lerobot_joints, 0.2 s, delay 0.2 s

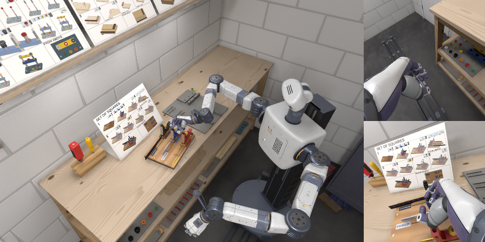R joints 86 74 -87 128 28 -84 152, 570 -359 133, 77 20 -61, 25 -97 0, 11, tips 17 28 107, 18 65 106, 6 43 74, -10 40 66, -21 39 60. L joints 86 36 -88 77 76 -62 67, 689 153 29, -13 -40 -91, -94 -25 24, 18, tips 15 -31 124, 21 -64 125, 4 -63 125, -12 -64 122, -27 -66 110. Torso joints 608. Base. Camera 951 637 1253, -29 -66 -70, -91 41 -1
{"right_j1.pos": 86.1, "right_j2.pos": 74.1, "right_j3.pos": -87.4, "right_j4.pos": 128.1, "right_j5.pos": 27.7, "right_j6.pos": -83.8, "right_j7.pos": 152.0, "right_grip.pos": 12, "right_thumb_x.pos": 17.4, "right_thumb_y.pos": 28.0, "right_thumb_z.pos": 106.8, "right_index_x.pos": 18.4, "right_index_y.pos": 64.8, "right_index_z.pos": 106.3, "right_middle_x.pos": 6.4, "right_middle_y.pos": 43.5, "right_middle_z.pos": 74.3, "right_ring_x.pos": -10.0, "right_ring_y.pos": 40.1, "right_ring_z.pos": 66.4, "right_little_x.pos": -21.4, "right_little_y.pos": 39.4, "right_little_z.pos": 59.9, "left_j1.pos": 86.2, "left_j2.pos": 36.2, "left_j3.pos": -87.7, "left_j4.pos": 76.5, "left_j5.pos": 75.9, "left_j6.pos": -62.0, "left_j7.pos": 67.2, "left_grip.pos": 19, "left_thumb_x.pos": 14.8, "left_thumb_y.pos": -30.6, "left_thumb_z.pos": 124.2, "left_index_x.pos": 20.8, "left_index_y.pos": -63.6, "left_index_z.pos": 125.4, "left_middle_x.pos": 3.6, "left_middle_y.pos": -63.4, "left_middle_z.pos": 125.1, "left_ring_x.pos": -12.2, "left_ring_y.pos": -63.6, "left_ring_z.pos": 121.9, "left_little_x.pos": -27.2, "left_little_y.pos": -65.8, "left_little_z.pos": 109.7, "t1.pos": 607.6, "forward.pos": 0.0, "left.pos": 0.0, "turn_left.pos": 0.0}

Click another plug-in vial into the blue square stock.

{"right_j1.pos": 84.4, "right_j2.pos": 73.4, "right_j3.pos": -88.4, "right_j4.pos": 126.9, "right_j5.pos": 26.3, "right_j6.pos": -82.6, "right_j7.pos": 153.3, "right_grip.pos": 12, "right_thumb_x.pos": 17.4, "right_thumb_y.pos": 27.8, "right_thumb_z.pos": 106.9, "right_index_x.pos": 17.0, "right_index_y.pos": 66.1, "right_index_z.pos": 108.6, "right_middle_x.pos": 6.4, "right_middle_y.pos": 43.5, "right_middle_z.pos": 74.4, "right_ring_x.pos": -10.0, "right_ring_y.pos": 40.0, "right_ring_z.pos": 66.5, "right_little_x.pos": -21.2, "right_little_y.pos": 39.4, "right_little_z.pos": 60.0, "left_j1.pos": 86.2, "left_j2.pos": 35.7, "left_j3.pos": -87.7, "left_j4.pos": 75.7, "left_j5.pos": 76.1, "left_j6.pos": -62.0, "left_j7.pos": 66.9, "left_grip.pos": 19, "left_thumb_x.pos": 14.8, "left_thumb_y.pos": -30.6, "left_thumb_z.pos": 124.2, "left_index_x.pos": 20.8, "left_index_y.pos": -64.4, "left_index_z.pos": 125.1, "left_middle_x.pos": 3.6, "left_middle_y.pos": -63.5, "left_middle_z.pos": 125.1, "left_ring_x.pos": -12.1, "left_ring_y.pos": -63.6, "left_ring_z.pos": 121.9, "left_little_x.pos": -27.2, "left_little_y.pos": -66.0, "left_little_z.pos": 109.8, "t1.pos": 606.9, "forward.pos": 0.0, "left.pos": 0.0, "turn_left.pos": 0.0}
